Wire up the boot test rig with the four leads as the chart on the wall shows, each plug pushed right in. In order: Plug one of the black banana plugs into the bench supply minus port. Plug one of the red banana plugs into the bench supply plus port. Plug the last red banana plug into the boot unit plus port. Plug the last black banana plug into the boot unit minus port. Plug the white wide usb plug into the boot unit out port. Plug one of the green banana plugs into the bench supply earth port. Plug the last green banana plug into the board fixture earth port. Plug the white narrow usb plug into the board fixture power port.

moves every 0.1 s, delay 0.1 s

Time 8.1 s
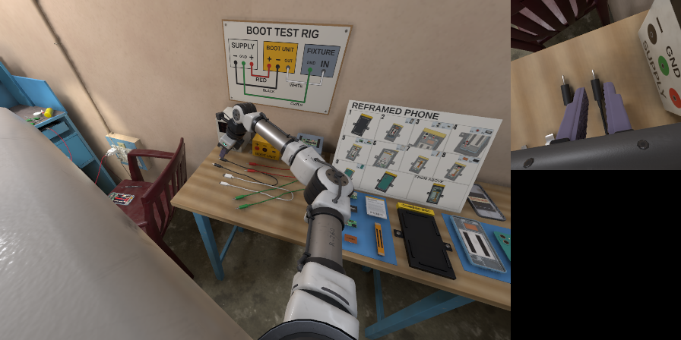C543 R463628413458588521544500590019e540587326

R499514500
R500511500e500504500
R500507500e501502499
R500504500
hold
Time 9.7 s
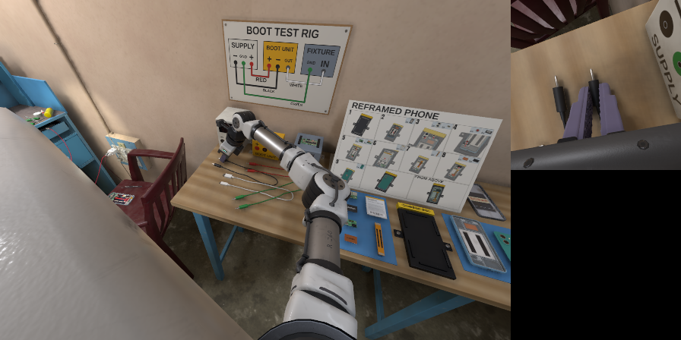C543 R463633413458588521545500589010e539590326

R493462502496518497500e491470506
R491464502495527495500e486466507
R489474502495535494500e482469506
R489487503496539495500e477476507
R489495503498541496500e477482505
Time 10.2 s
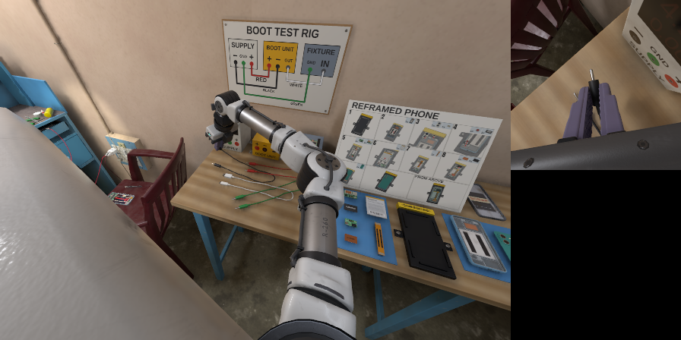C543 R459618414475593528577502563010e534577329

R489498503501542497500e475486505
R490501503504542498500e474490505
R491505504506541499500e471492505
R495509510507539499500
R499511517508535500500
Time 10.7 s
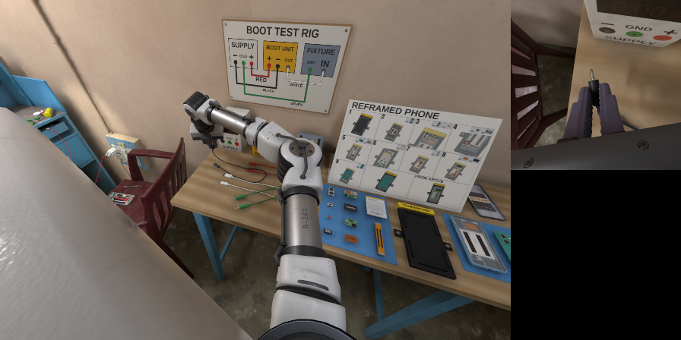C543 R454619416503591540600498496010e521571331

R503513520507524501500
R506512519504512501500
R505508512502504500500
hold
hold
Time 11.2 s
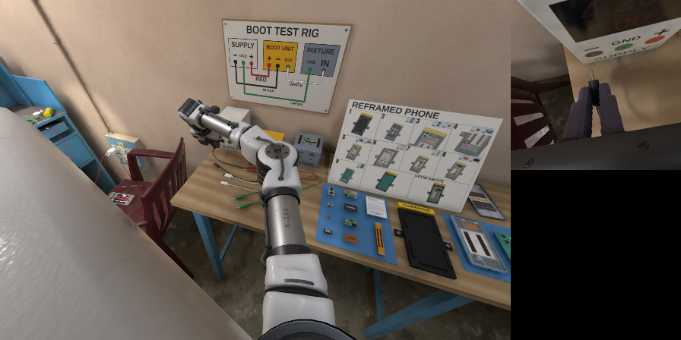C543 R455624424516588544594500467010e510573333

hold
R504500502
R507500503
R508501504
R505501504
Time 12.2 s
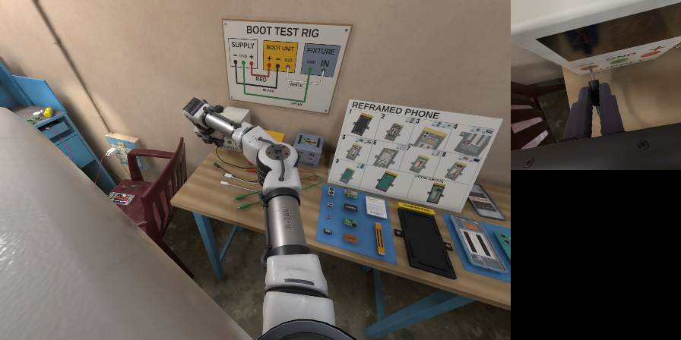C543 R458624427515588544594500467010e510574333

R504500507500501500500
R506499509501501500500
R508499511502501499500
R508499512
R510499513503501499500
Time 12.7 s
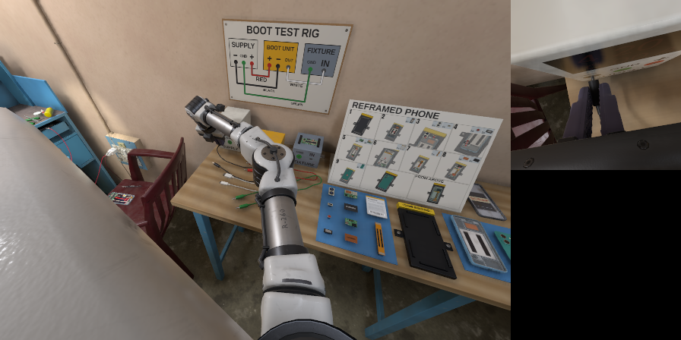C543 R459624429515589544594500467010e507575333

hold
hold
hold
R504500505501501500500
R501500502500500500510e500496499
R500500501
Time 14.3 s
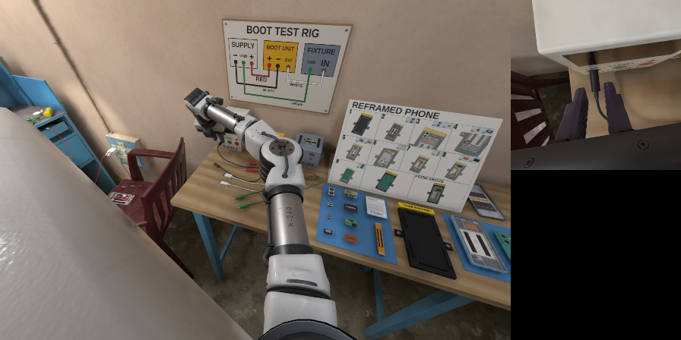C543 R459616425510590543598499480020e512571332

R528492475493461500506e561500489
R537498479494459501500e561506485
R539501481496458502500e557512482
R542503482499459504500e553517481
R542506483501460505500
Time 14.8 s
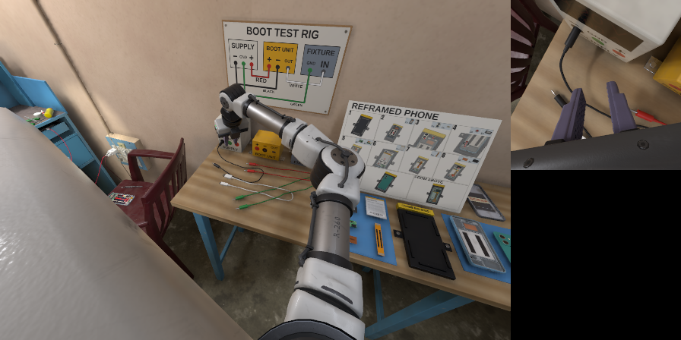C543 R476614412479593532585500553026e546574324

R541512483503462505500
R538519484504466505500
R531523488504475504500
R521523492503485503500
R510515495502493502500
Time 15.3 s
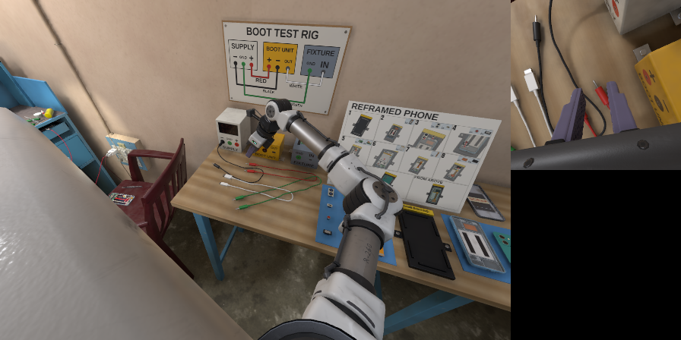C543 R493623405459588522548501588026e561588314

R504506498
hold
hold
R499507502499499499500e497499503
R498514503499498499500e496501503
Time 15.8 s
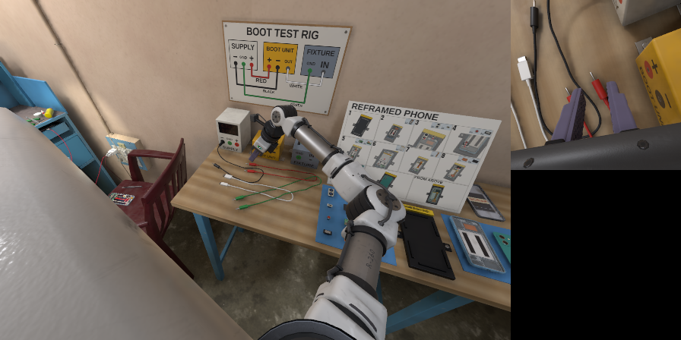C543 R495625405458588521546500589026e562589314

R498518503
R499517502500499500500
R500515501
R500512500
R500507500
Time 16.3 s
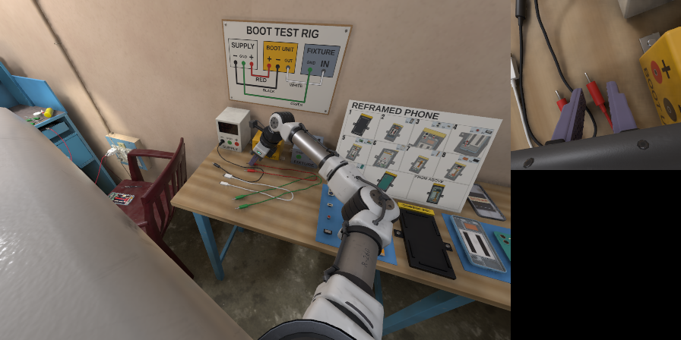C543 R494633406458588520544501590026e561592314

hold
hold
R500500500500500500488
hold
hold
hold
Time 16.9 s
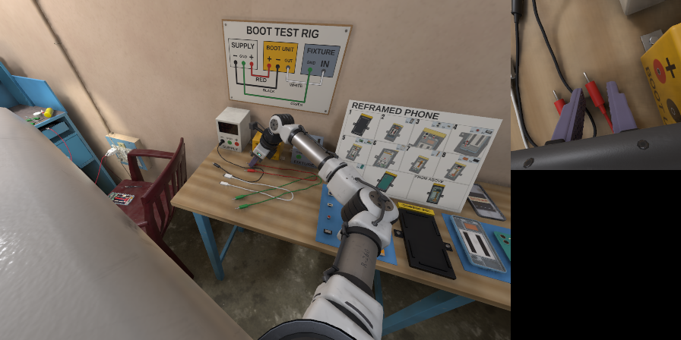C543 R494634406458588520544501590022e561593314

hold
R500502500
R500503500
R500503500
R500503500500500499493
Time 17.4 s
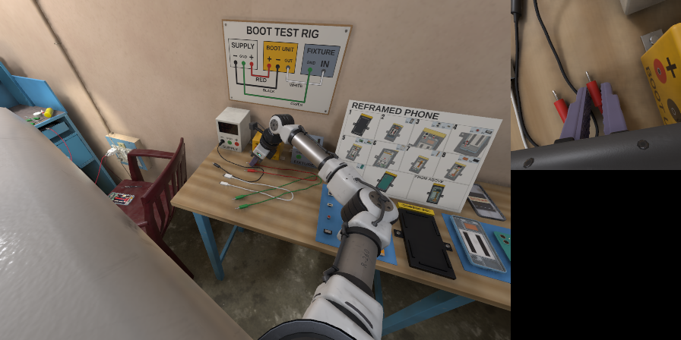C543 R494634406458588520544501590014e561593314

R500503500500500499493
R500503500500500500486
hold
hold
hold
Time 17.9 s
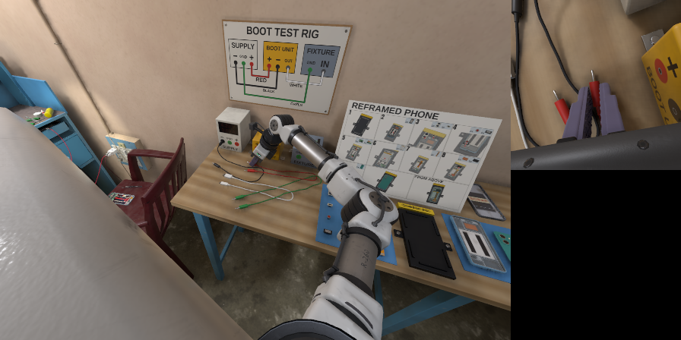C543 R494634406458588520544501590010e561593314

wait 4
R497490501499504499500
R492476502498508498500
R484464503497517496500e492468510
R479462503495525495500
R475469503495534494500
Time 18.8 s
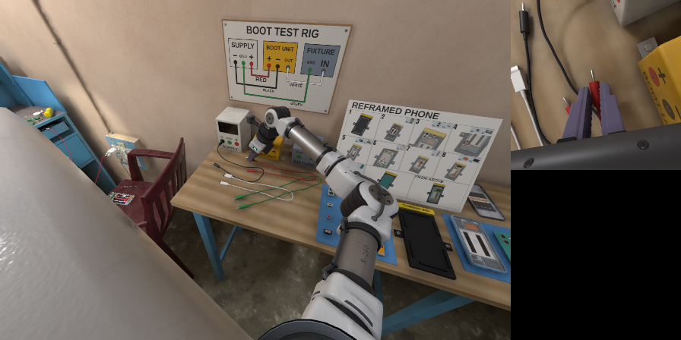C543 R490624407465591524559502581011e557582317

R473481504496539495500
R473492504499542495500e472477515
R474498504501542496500e470479514
R475503503503542498500e468486514
R477507505506541499500e466492514
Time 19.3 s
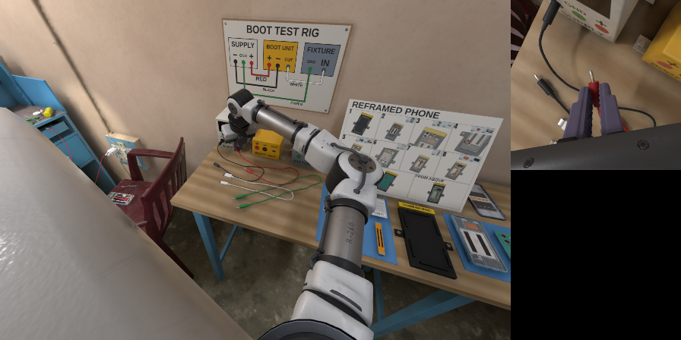C543 R476616409493593535597498525010e543571325

R481513511508539500500e465499513
R488516517509535500500e466503511
R497517520507524501500
R504513519504513500500
R505507512
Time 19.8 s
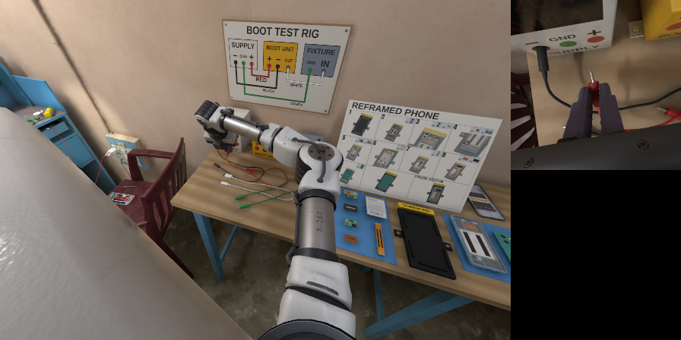C543 R470624416515589544595499469010e529573330

hold
hold
hold
hold
R500500501
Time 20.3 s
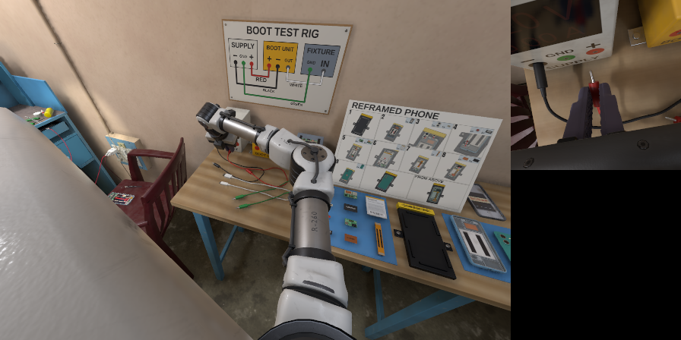C543 R471625418516588544594499467010e528573330

hold
R500500500
hold
hold
hold
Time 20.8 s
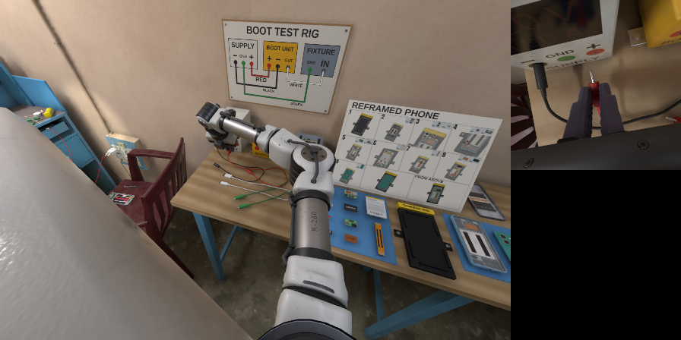C543 R471625418516588544595499467010e528573330

R505500503493501503500
R509500505487501506500
R509500506489501505500
R504500505
R502499505
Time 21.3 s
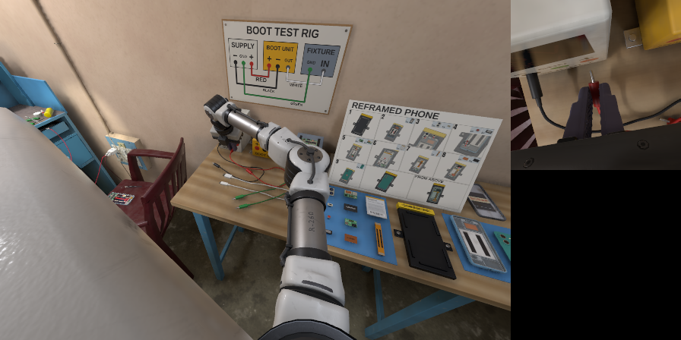C543 R474625419511594532594500466010e525574331

R501499505
R502500505
R501500505
R502500506
R504500508501500500500
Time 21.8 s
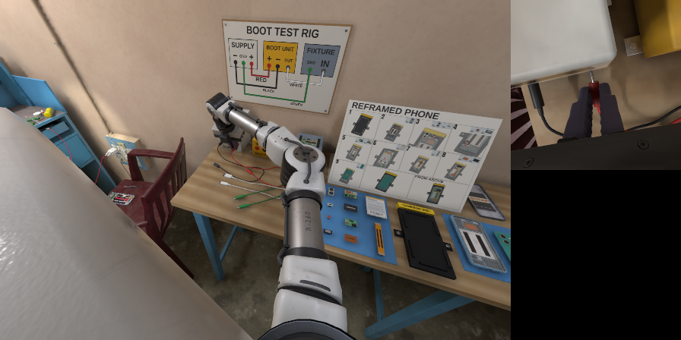C543 R474625422511594532594500466010e523575331

R505499509502500500500
R506499510503500499500
R508499512
R508500512503501499500
R507500509
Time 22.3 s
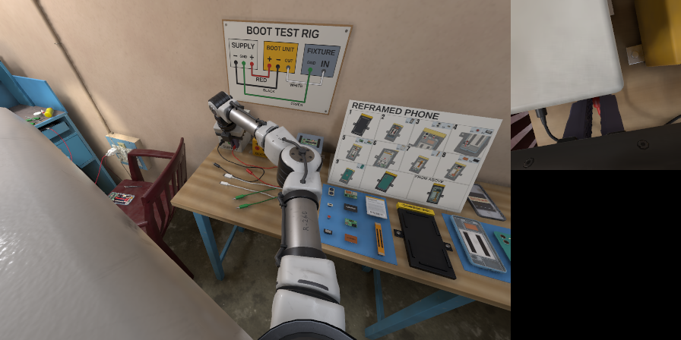C543 R476625425511594533594500467010e522575332

hold
hold
hold
R503500504501501499500e499497500
R500500501500500500510e500497500
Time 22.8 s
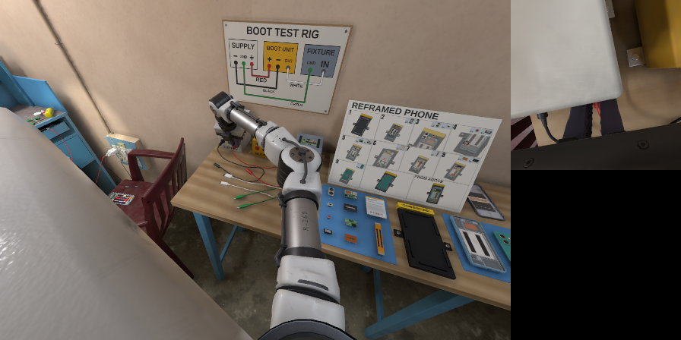C543 R476625426511593534594501467010e522575332

R500500500e500497500
hold
hold
R500499500
R498492495501500500500
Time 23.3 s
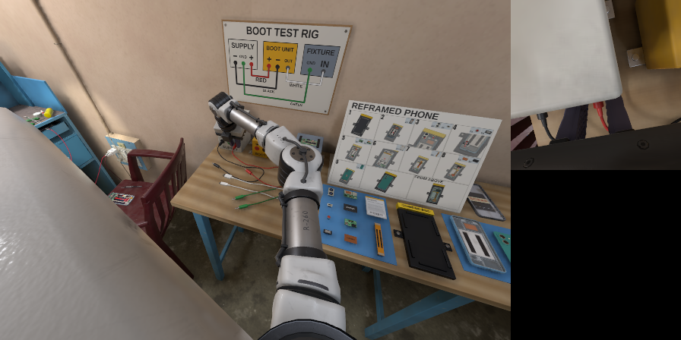C543 R476625425511593534594501467020e522574331

R496484489503498499500
R496476477501488500500
R498475468498477501500
R507481465498468502500e551493484
R515491466500463502500e558501478
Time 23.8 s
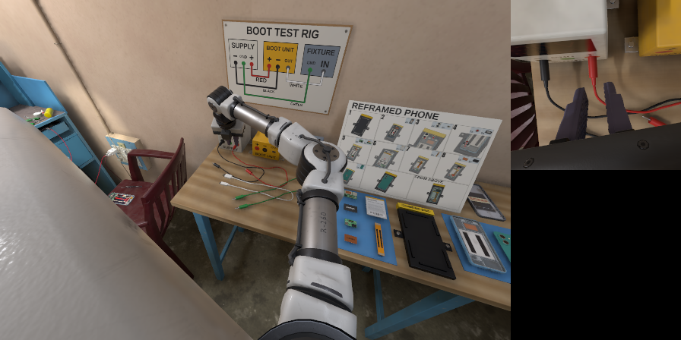C543 R475615413501593537600502494020e538570327

R522498467503460502500e561510473
R525504467504461503500e559518469
R526513468506465502500
R524521470506471502500
R519524476505480501500
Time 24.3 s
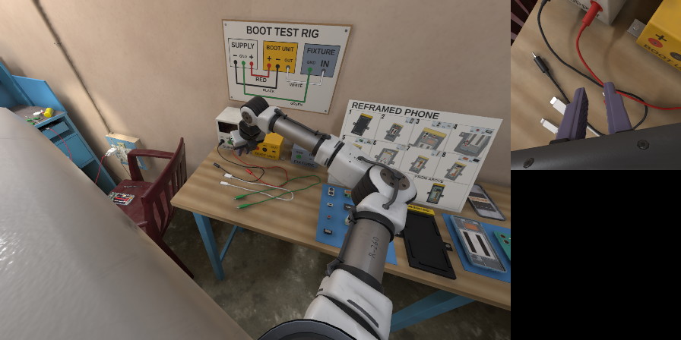C543 R486617398477590537587501549020e561576315

R514522483503488501500
R507514491
hold
hold
hold
R499508502500498500500
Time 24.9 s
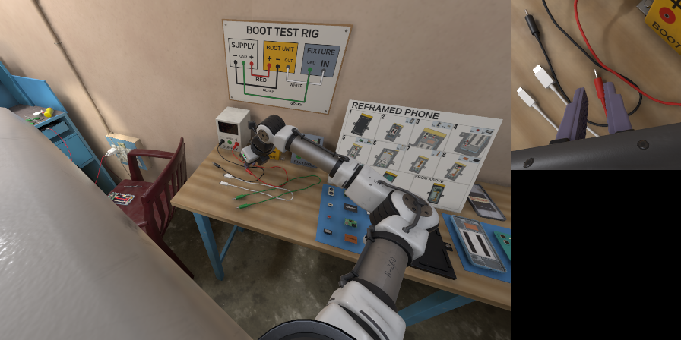C543 R491624392471588537579500562020e571585306

R499515504499496500500e498507501
R499520504499496500500e497508502
R499519503e498507501
R499516501
R500512500
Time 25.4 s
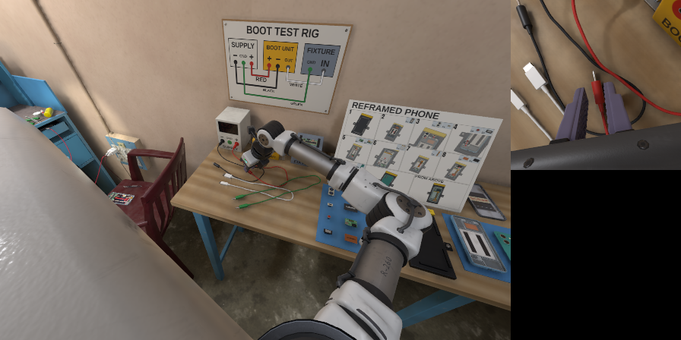C543 R490632394469589535576501565020e570589307

R500508500
hold
R500502500
R500502500500500500480
hold
hold
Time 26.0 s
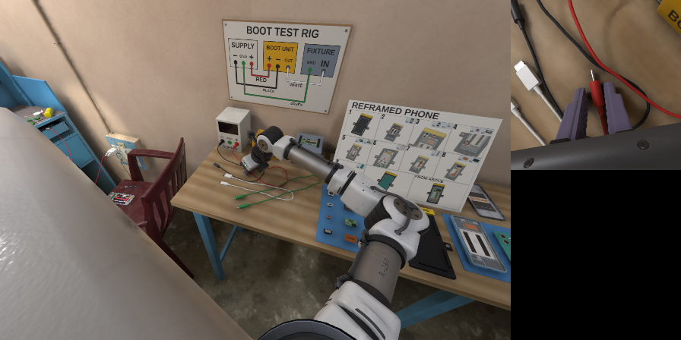C543 R490634394469588535576500565020e570590307

hold
hold
hold
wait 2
R499488501499502500500
R499475502498506500500
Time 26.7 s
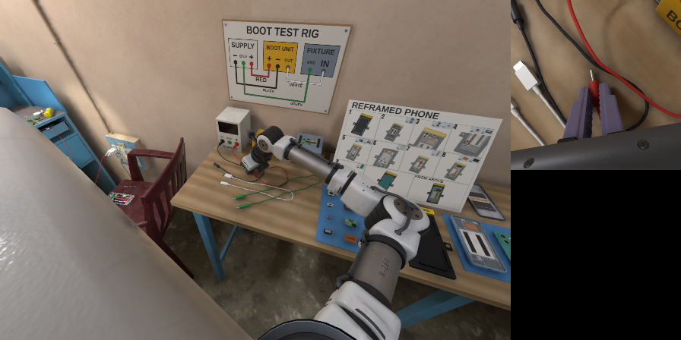C543 R491634394469588535576500565010e570589307

R499463506497515499500e491472511
R499463508496524498500e487467514
R499473510497532497500e483470516
R499489510498537497500e480479516
R500498511500540498500e478483516
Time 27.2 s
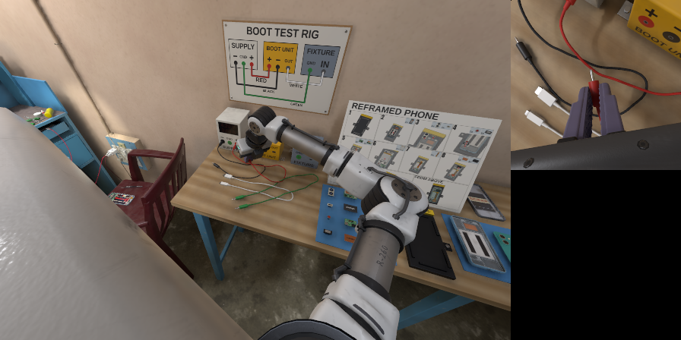C543 R490620397483591538592501539010e565579312

R500503512502540498500e476489516
R503507518504536499500e474495517
R506511523505531499500e477501514
R508514523504520500500e482506511
R507512519502510500500e488507507
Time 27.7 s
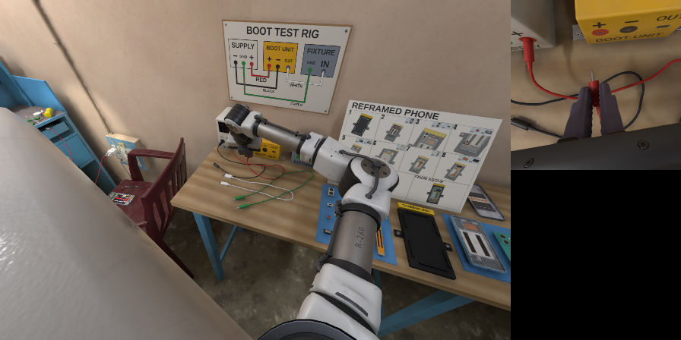C543 R491623406513589543596499472010e551575321

R505508511e495503503
R501503504501501500500e497501502
R500500501
hold
hold
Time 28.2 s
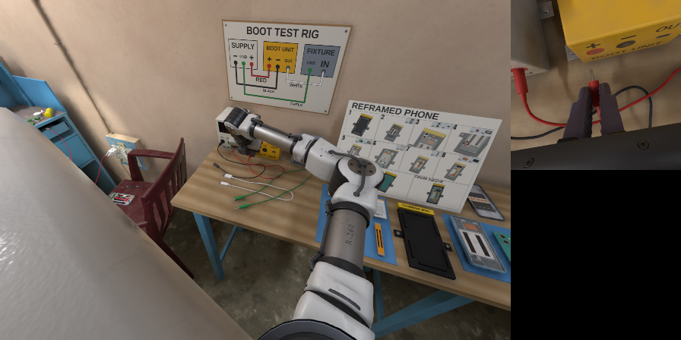C543 R493625410516588544594500467010e550575322

hold
R504500502
R508500503499500500500
R509499504
R506499504
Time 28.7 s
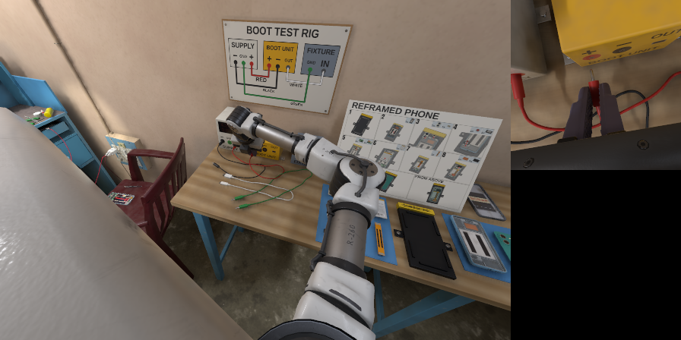C543 R495625411516589543594500467010e551575322

R503500505
R502501505
R501500505
R501500505
R502500506
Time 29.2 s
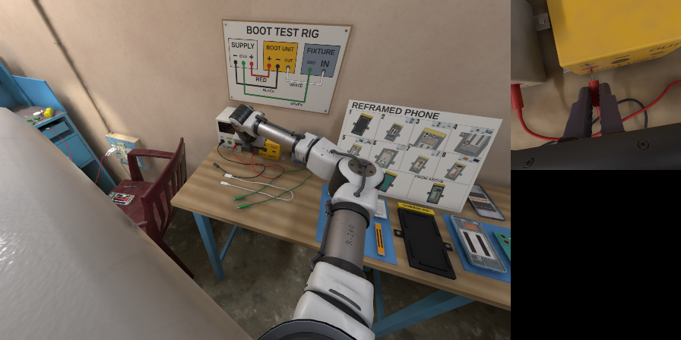C543 R496625414516589543594500467010e550576322

R504500507501500500500
R505500508
R506500510502500499500
R507500511502501499500
R507500512503501499500
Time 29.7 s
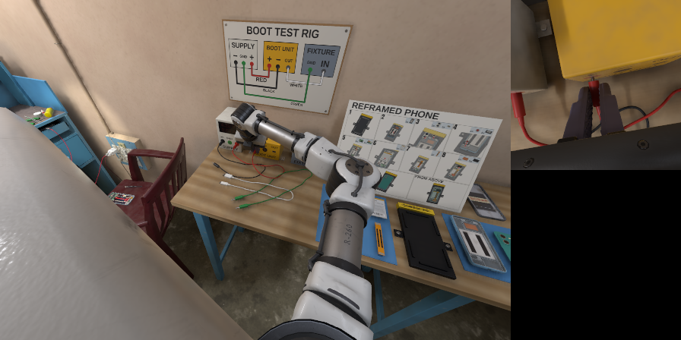C543 R497625416515589543594500467010e549576323

R507500511
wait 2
R503500504501500499500
R500500501500500500510e500497500
Re499496500
R500500501
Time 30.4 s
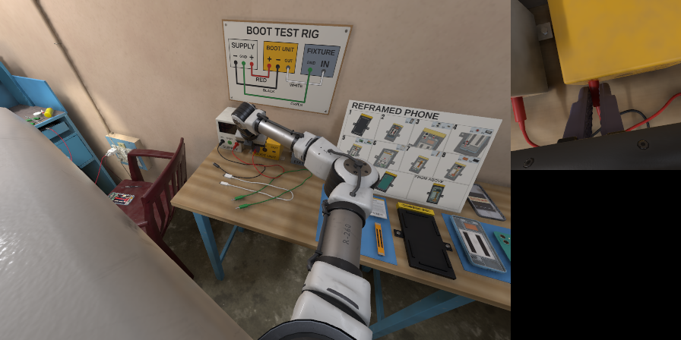C543 R497626417515589543594500467010e548577323

hold
R499497499
R498490496500499500500
R495480491499496500500
R486474482498486500500
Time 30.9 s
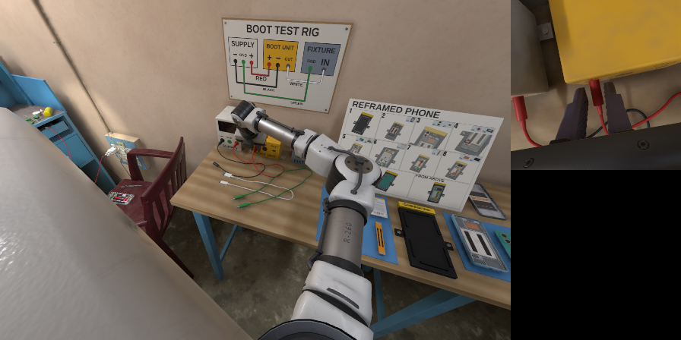C543 R497621416515589543595500468020e549573322

R475475473497475500500e514488492
R465483475496466500500e509494495
R458492483496461501500e499501501
R453501489497459501500e494511504
R452504492500460502500e492513505
